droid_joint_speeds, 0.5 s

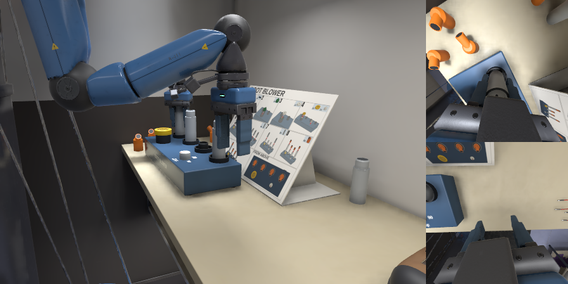R joints 11 4 111 0 -113 -30, 444 -289 167, 3 -1 -100, 31 -95 2, 60. L joints 0 -5 112 -8 -103 60, 417 246 122, 7 13 -99, 88 -47 0, 38. Torso joints 786. Base. Camera 238 -887 330, 25 94 -24, 97 -26 1

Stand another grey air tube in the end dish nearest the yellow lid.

[0.00, 0.00, 0.00, 0.00, 0.00, 0.00, 0.36, -0.01, -0.01, -0.01, -0.02, 0.02, -0.01, 0.40, 0.000, 0.000, 0.000, 0.000]
